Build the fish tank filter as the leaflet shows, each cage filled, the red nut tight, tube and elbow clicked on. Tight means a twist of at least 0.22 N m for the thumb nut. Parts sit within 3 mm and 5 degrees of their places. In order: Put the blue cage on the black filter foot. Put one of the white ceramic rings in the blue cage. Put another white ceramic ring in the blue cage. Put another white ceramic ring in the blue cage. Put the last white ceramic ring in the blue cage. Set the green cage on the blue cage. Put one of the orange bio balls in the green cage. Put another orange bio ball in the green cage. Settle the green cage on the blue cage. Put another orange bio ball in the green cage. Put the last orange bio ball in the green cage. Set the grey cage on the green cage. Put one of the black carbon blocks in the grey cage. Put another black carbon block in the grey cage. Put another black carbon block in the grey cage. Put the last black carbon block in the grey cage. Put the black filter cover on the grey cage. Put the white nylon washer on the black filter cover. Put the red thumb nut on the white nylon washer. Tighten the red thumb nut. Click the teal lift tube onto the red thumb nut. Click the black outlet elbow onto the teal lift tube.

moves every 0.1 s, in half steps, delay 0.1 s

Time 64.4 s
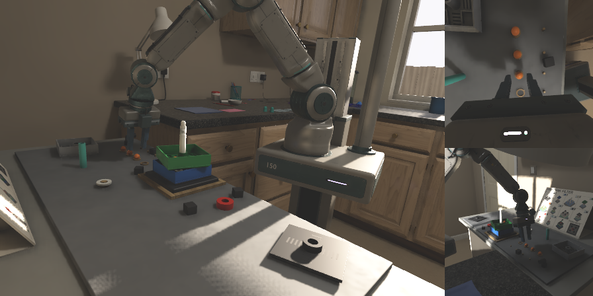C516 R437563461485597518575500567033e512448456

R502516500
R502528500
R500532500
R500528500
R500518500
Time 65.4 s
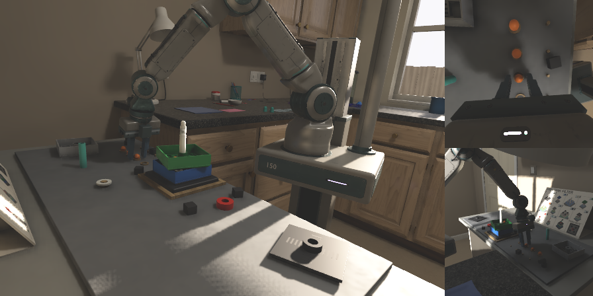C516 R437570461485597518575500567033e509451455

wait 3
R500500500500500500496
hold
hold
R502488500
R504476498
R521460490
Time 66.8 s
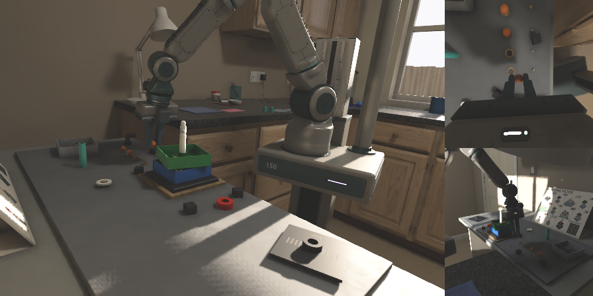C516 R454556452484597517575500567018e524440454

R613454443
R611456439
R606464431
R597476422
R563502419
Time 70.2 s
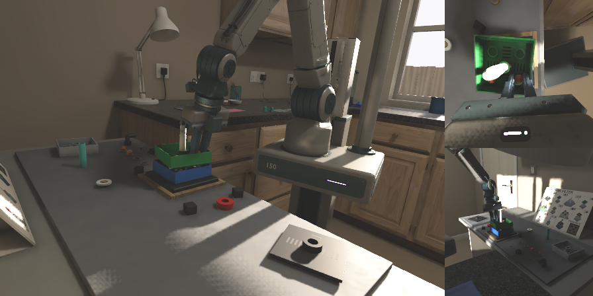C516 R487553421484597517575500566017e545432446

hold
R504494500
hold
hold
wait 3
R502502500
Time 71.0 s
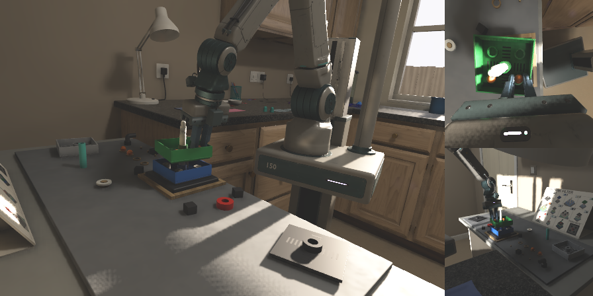C516 R487551421484597517575500567017e547431447

R502506502
R500514502
R500522500
R500524500
R500520500
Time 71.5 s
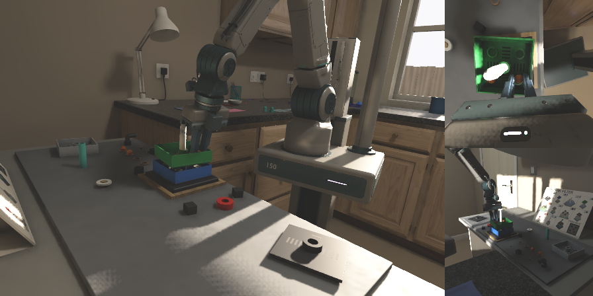C516 R487554421484597517575500566017e545432446

R502514500
R500508500
hold
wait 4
R500504500
R500498500
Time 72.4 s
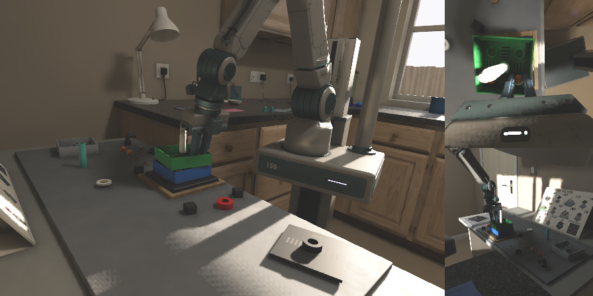C516 R487556421484597517575500566017e544433444

R502486500
R502474500
R502472500
R504478498
hold
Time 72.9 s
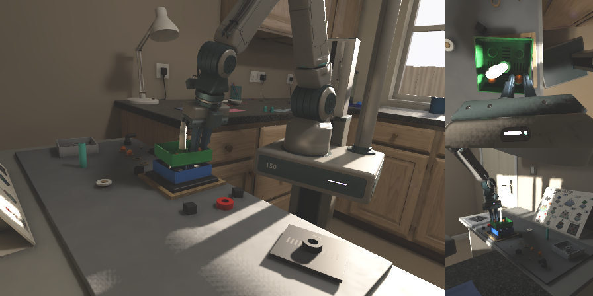C516 R487552421484597517575500566017e546431447

hold
hold
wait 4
R502502502
R500508502
R500516502
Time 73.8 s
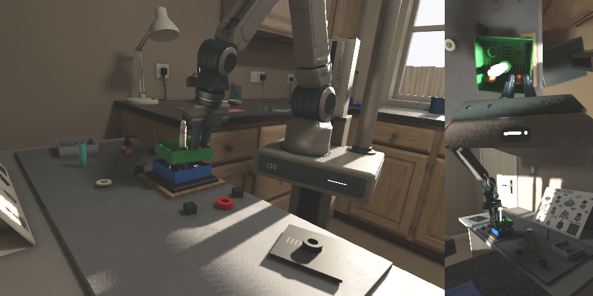C516 R488551421484597517575500567017e547431447

R500522500
R502522500
R502520500
R500514500
R500508500
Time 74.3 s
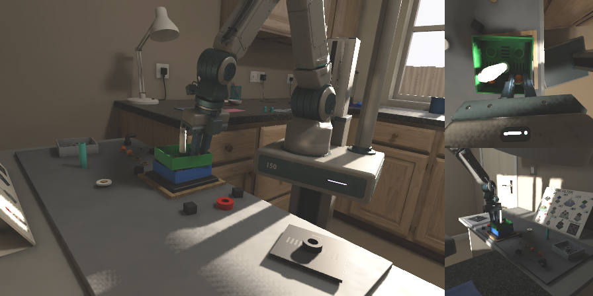C516 R488556421484597517575500567017e544432445

R500508500
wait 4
R500504500
R500496500
R500484500
R500474500
R500474500
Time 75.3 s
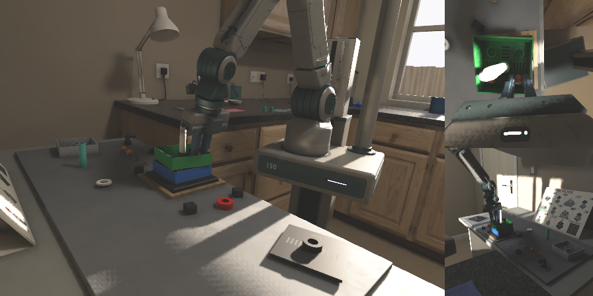C516 R488555421485597517575500566018e545432445

R500480500
hold
R502496500
hold
R500500500
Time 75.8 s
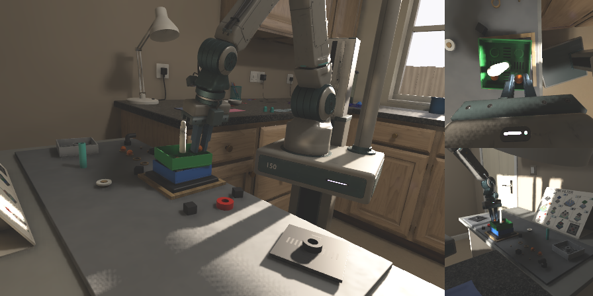C516 R488550421484597517575500566018e547431448

hold
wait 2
R500504500
R498508502
R498516502
R500522502
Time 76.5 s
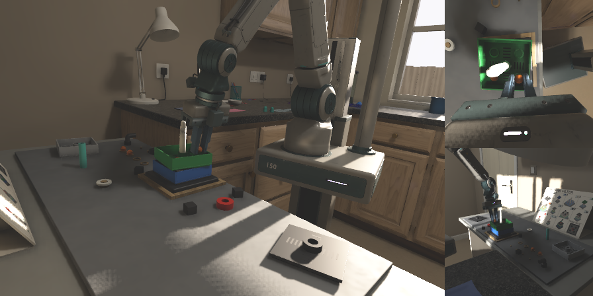C516 R488552422485597517575500566018e546431447

R500524500
R500522500
R500516500
R500508500
hold
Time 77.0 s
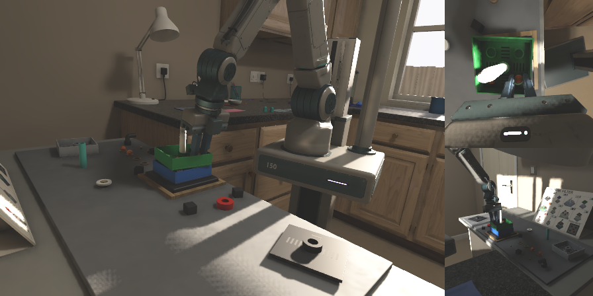C516 R488556422484597517575500566017e544432445

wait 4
R500504500
R500496500
R500486500
R502474498
R502474498
R502480498
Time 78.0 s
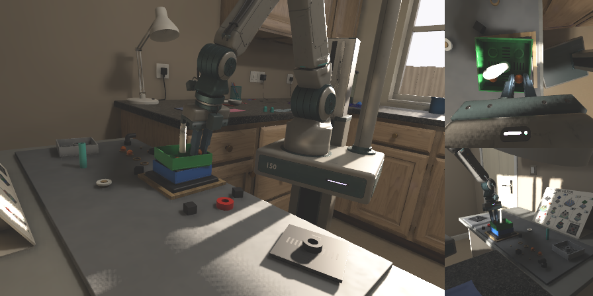C516 R488553421484597517575500566018e545432446

R500488500
hold
hold
hold
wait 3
R500500498500508500500
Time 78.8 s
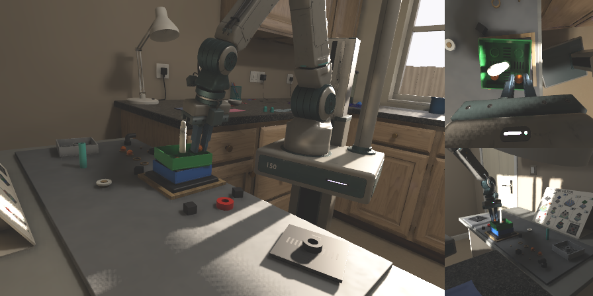C516 R488550421484597517575500566018e547431448

R500498496500514500500
R498498496500516500500
R498498496500516500500
hold
hold
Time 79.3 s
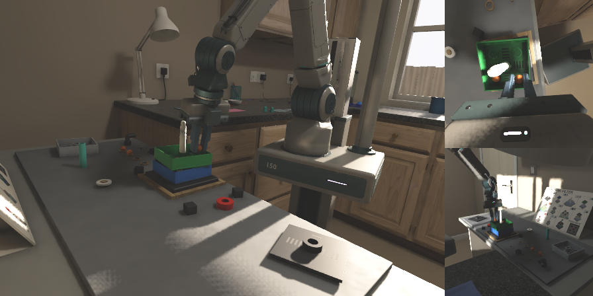C516 R488550421487597519582500557018e546431446

hold
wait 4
R500504500
R500508500
R500516500
R500520500
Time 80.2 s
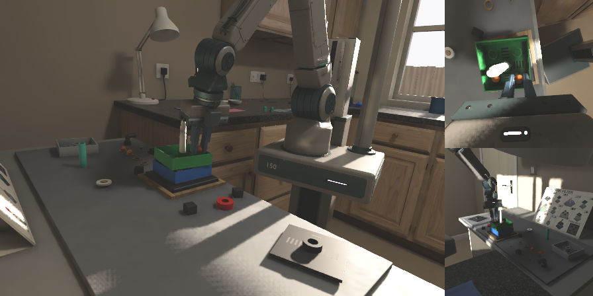C516 R488551420487597519582500557018e546432446

R500522500
R500520500
R500514500
R500508500
hold
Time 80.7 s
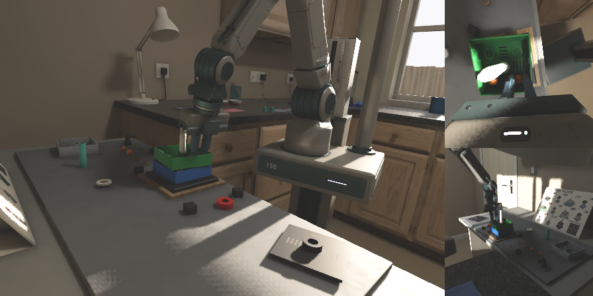C516 R488556420487597519582500557018e543433443

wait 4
R500502500500500500510
R500502500500500500504
hold
R500500500
hold
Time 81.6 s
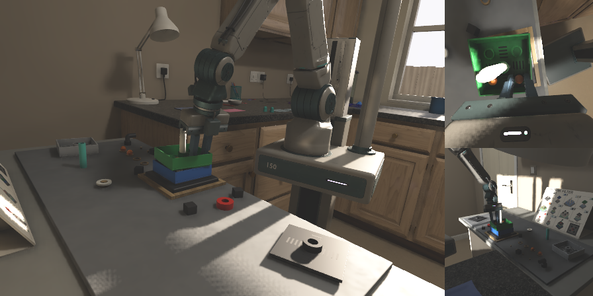C516 R488556420487597519582500557022e543433443

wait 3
R500492500
R500482500
R500468500
R498458498
R493460489507500507500
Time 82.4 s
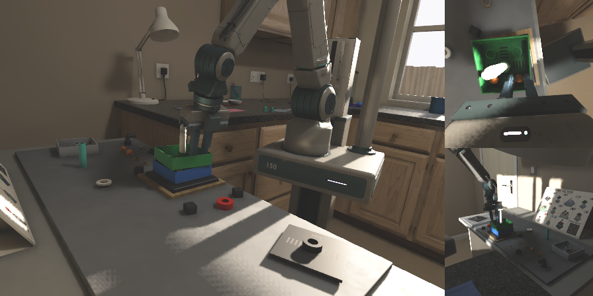C516 R488551420487597519582500557021e546431446

R488470481519500514504
R482486472527500518500
R476496476528502520510
R472506496525500518500
R473510516517500511500
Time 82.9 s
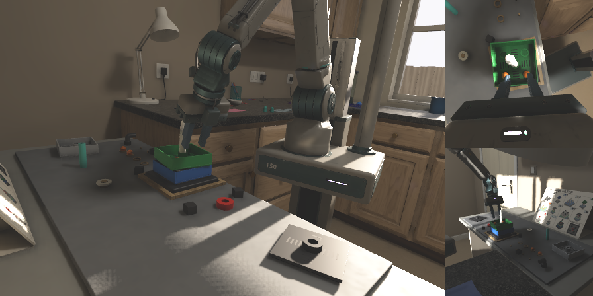C516 R484546416476591534582500557036e547434439

R475512530
R480512528502500502500
R486510521
R491508513
hold
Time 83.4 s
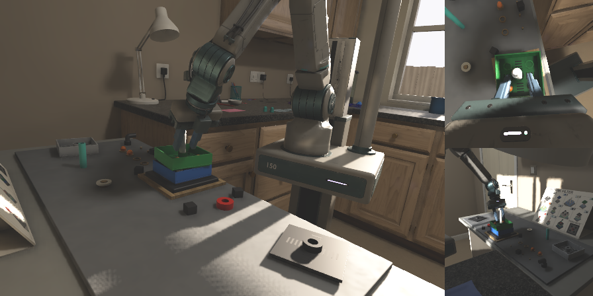C516 R478549421471586541582500557036e544436435

hold
hold
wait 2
R500504500
R502510500
R502520500
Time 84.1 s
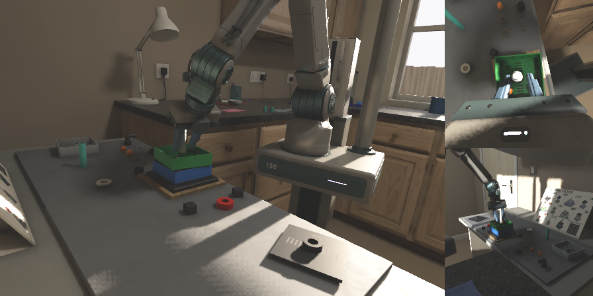C516 R478550422471586541582500557036e544436435

R500524500
R500520500
R500514500
hold
hold
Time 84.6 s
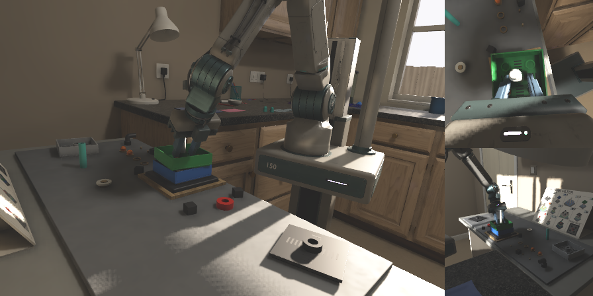C516 R478555422471586541582500557036e542438432

hold
R500500500500500500481
hold
hold
hold
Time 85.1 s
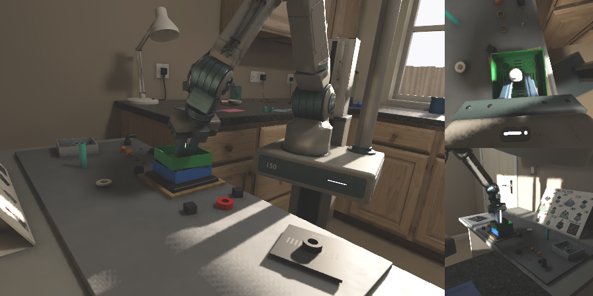C516 R478555422471586541582500557023e542438432

hold
R500500500500500500490
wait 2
R500500500500494500500
R500498500500488500500
R500498500500484500500
R500496500500484498500
hold
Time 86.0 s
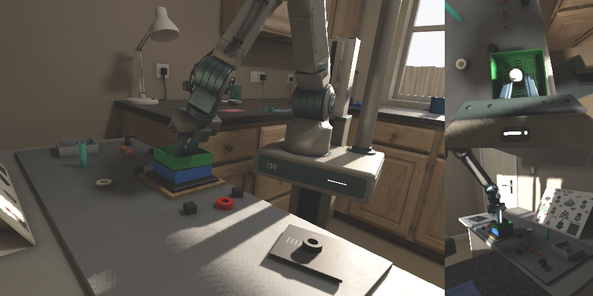C516 R478555422468586539578500563023e543437433

hold
hold
hold
hold
hold
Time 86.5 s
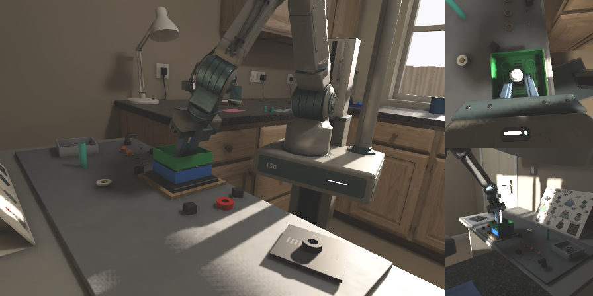C516 R478554422468587538575500566023e543437434

hold
R500500500
R498502500500498502500
R498506500
R500508500
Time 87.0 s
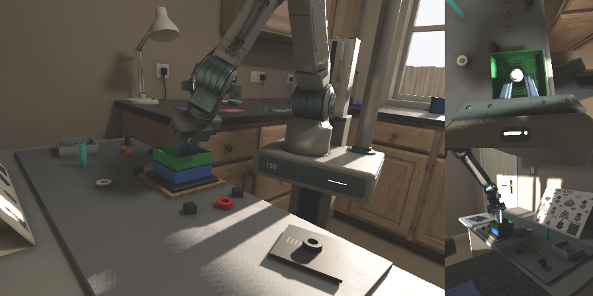C516 R478555422467587538575500566023e543437434

R500506500
R500504502
hold
hold
R500502500
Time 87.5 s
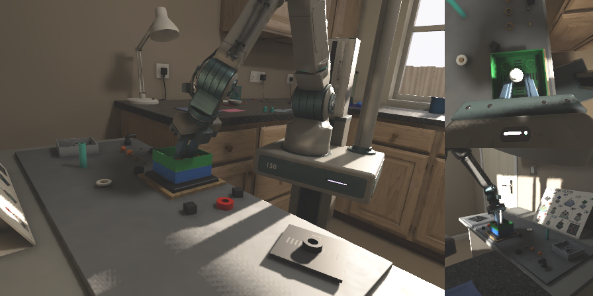C516 R478556422466586538575500566023e543438433

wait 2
R500502500500500498510
R500502500500500498507
R500500500500500500500
hold
R500500500
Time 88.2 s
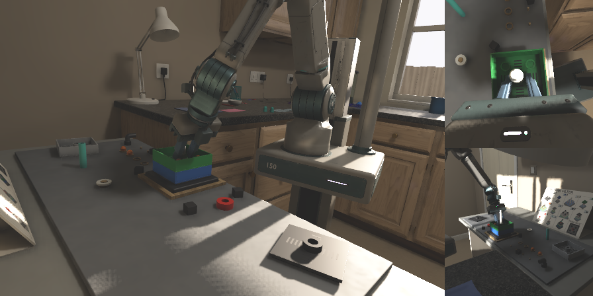C516 R478556422467587538575500566030e543438433

hold
hold
hold
R500488500
R502470498
R506442495500502500500
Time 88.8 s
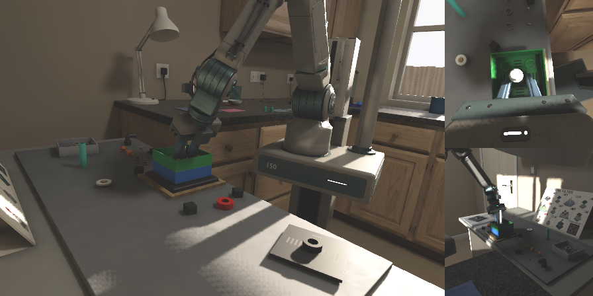C516 R478555422467586538575500566030e543437433

R511418487498504500500
R518394477496512498500
R520384476494522496500
R507392489493530493500
R485416513493532493500
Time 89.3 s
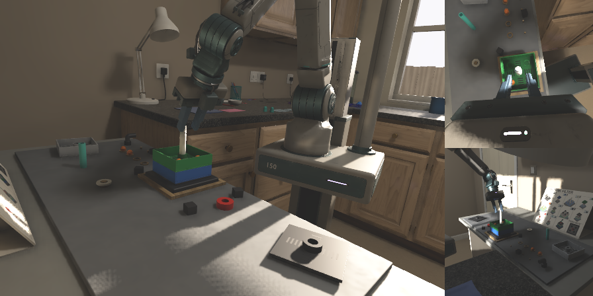C516 R481533418471588538580501560030e551431444

R452474544491532493500
R428528570490532495500
R415558581490532495500
R415560583490532497500
R417560583490532497500
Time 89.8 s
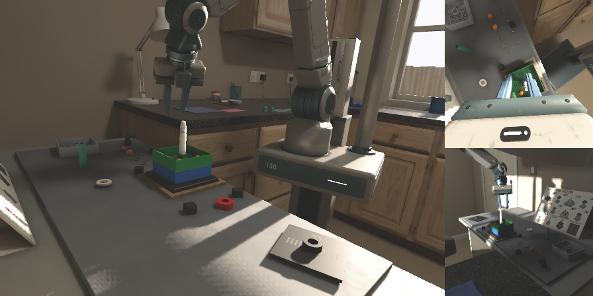C516 R469529430486592536594500535030e544432446

R417560581490532499500
R415560581490532499500
R417558581488532499503
R417558583488530501500e414554515
R417560583490530501500
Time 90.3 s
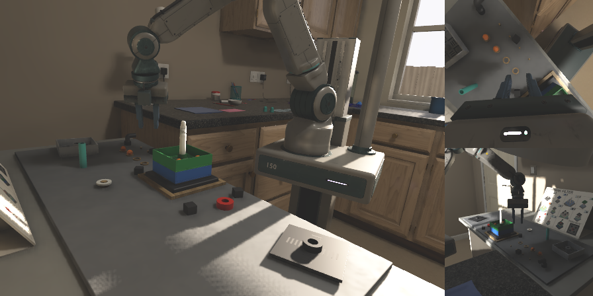C516 R447544452498595530600500506033e522443446

R421560578492526501500
R428560570494520501500
R454552544496512502500
R483542515
R498522498
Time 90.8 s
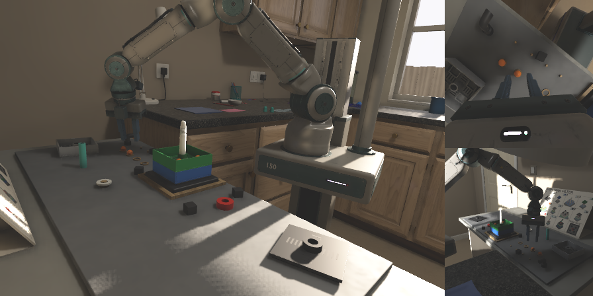C516 R429560471504597523599500485033e503458453

hold
R500500500
hold
hold
R500508500
R500516500
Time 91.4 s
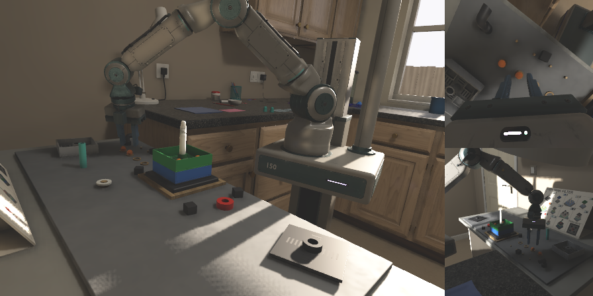C516 R429563470503597523599501485033e502459453

R500528500
R500532500
R500528500
R500518500
R500508500
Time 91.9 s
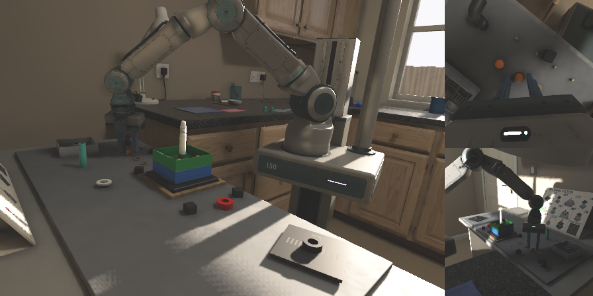C516 R429569470503597523599500485033e500462452

hold
R500500500
R500500500500500500482
hold
hold
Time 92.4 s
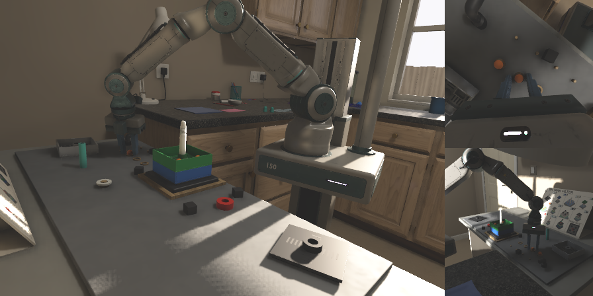C516 R429570470503597523599500485018e499463452

hold
hold
R500500500500500500496
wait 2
R500490500
R502476498
R507452493500504502500
R515436483500510500500
R538434455500522500500
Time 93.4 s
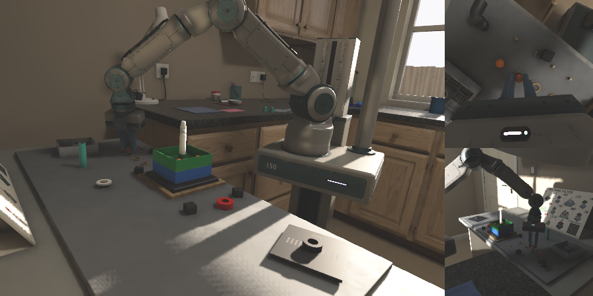C516 R429565470503597523599501484018e501460452

R560440427500534498500
R576446408500540498500
R578450404500542498500
R580454404500542498500
R580458402500544500500
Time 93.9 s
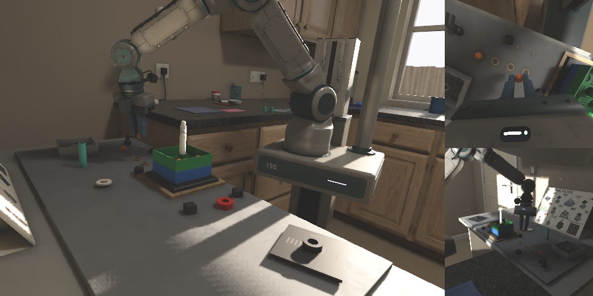C516 R444550452509597521590501457018e515449445

R582472403500542500500
R580490406498540498500
R569514423498530498500
R551530442500520498500e521502470
R531532466500510498500
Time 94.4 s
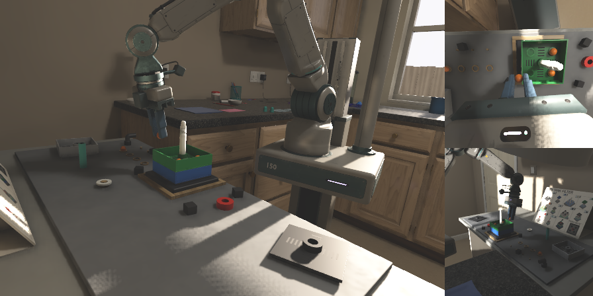C516 R464545427515598516570501428018e528443437

R511526485
R502514496
hold
hold
R500500502
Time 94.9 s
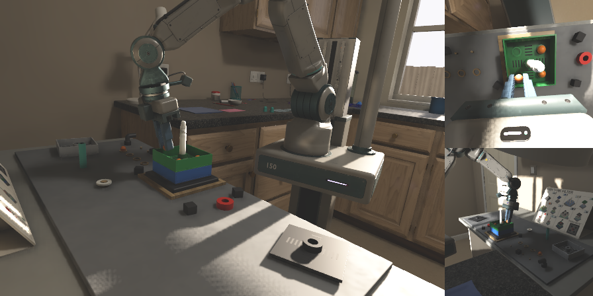C516 R467550423517597515566500425018e528445434

hold
hold
hold
R500504500
R500508500
R500518502
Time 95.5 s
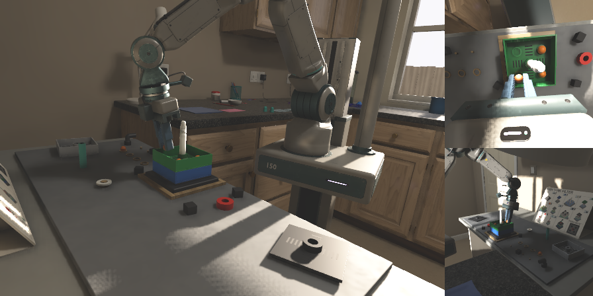C516 R467551423517597515566500425018e528445434

R500522502
R500524500
R500520500500500502500
R500514500
R500508500
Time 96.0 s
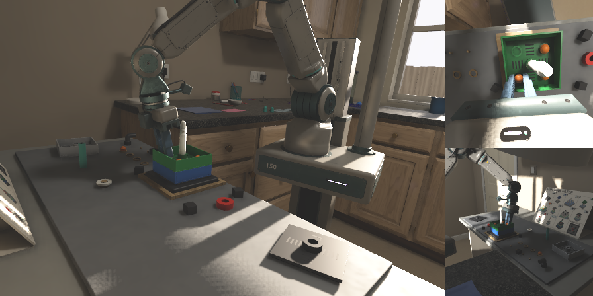C516 R467556423516598515566501425018e526446432

hold
hold
R500502500
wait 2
R500502500500500500510
R500502500500500500504
hold
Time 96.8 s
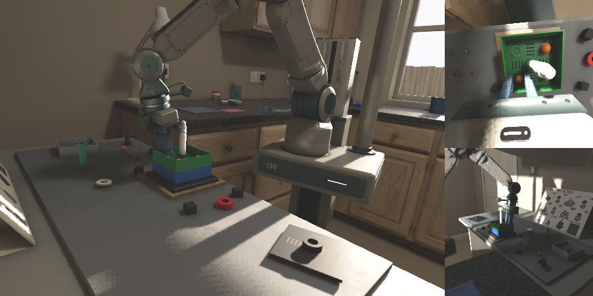C516 R467557423516598515566501425027e526447432

hold
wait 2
R502492500
R502482500
R500464500
R496452504
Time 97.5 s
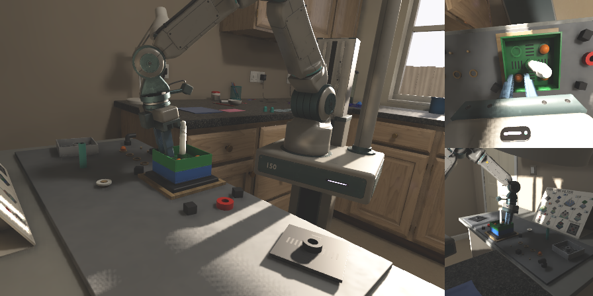C516 R468555423516598515566501425022e527446432

R480448522500506500500
R462456545500516500500
R442476565500536498500
R429496578500556500503
R425512586500566500500
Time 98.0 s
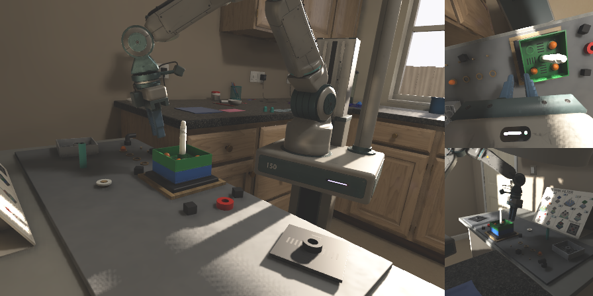C516 R459545433519598512552501415022e526444437

R424518588500568500504
R424522588500568500500
R424526588500568500504
R426528588500568502500
R426530588500568502500
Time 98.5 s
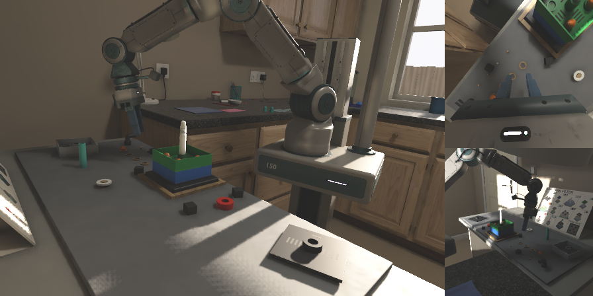C516 R440550457522597499493501400031e508455445

R429530586500568502500
R431532583500566500500
R440534571500552500500
R451534558500536502503
R471532534500518502500
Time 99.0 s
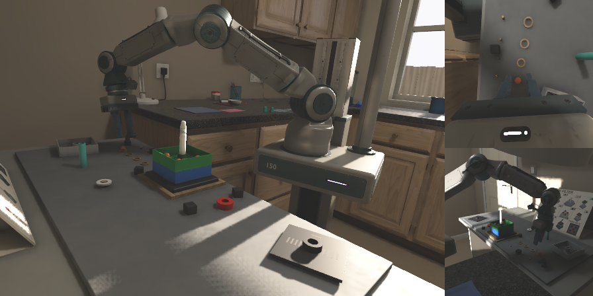C516 R423558477518598488442501419031e492471458

R489526511
R498514498e497508492
hold
R502500500
hold
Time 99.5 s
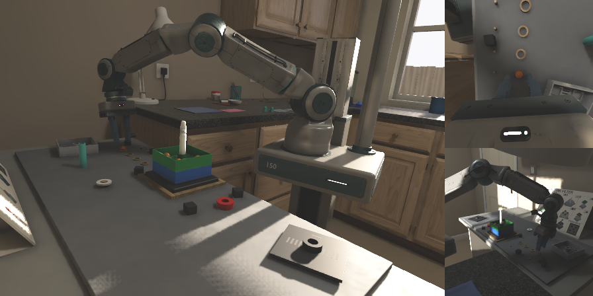C516 R420563480517598487438501422034e489477460

hold
hold
R500508500
R500516500
R500528500
R500532500
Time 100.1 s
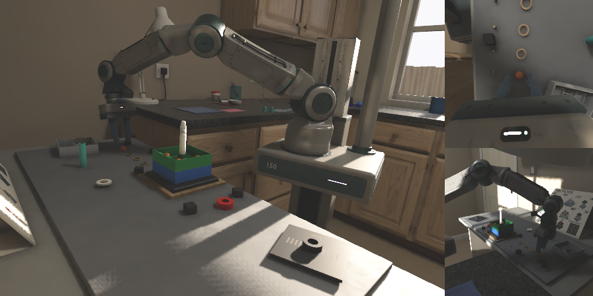C516 R420565480517598487438501421034e488477460

R502528500
R500520500
hold
hold
hold
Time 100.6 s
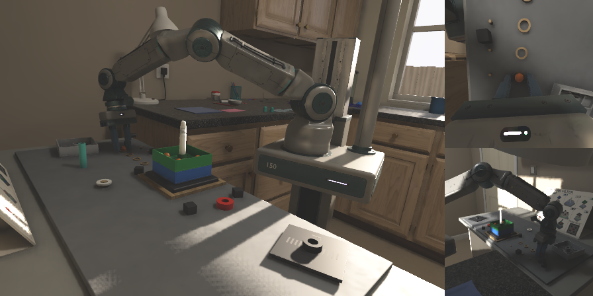C516 R420570480517598487438501421034e487480460

R502500500500500500481
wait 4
R500500500500500500496
hold
hold
R500484500
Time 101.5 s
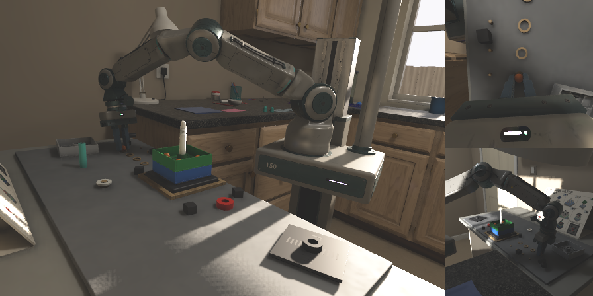C516 R420570480517598487438501421018e487480460

R504468496
R526446480500502500500
R552438458500506500500
R577440438500508500500
R595456426500508500500
